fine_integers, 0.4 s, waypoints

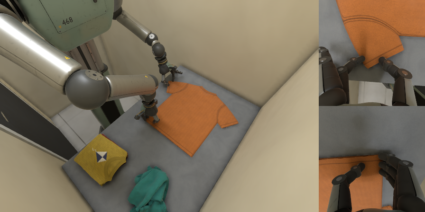R 354 55 19, 0 0 -100, -100 -1 0, 32, tips 0 -26 145, 23 24 146, 0 24 147, -23 24 147. L 255 358 19, 40 4 -92, 0 -100 -5, 32, tips 0 26 144, 23 -101 131, 0 -24 146, -23 -101 131. Base. Camera 692 -236 785, -39 42 -82, 75 66 -2
35375,5544,1885,22310,-22108,-20,3240,0,-2591,14484,2303,2413,14644,0,2419,14663,-2303,2421,14664,25529,35822,1947,-30287,194,-6307,3234,0,2587,14441,2303,-10051,13109,0,-2417,14628,-2303,-10051,13108,0,0,0

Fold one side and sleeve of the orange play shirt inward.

35628,5518,1615,22293,-22094,-50,2276,0,-2083,14480,2303,2084,14626,0,1978,14663,-2303,1980,14664,25499,35925,1682,-30246,196,-6242,2433,0,2158,14457,2303,-10251,12909,0,-2067,14628,-2303,-10251,12908,-14,2,0
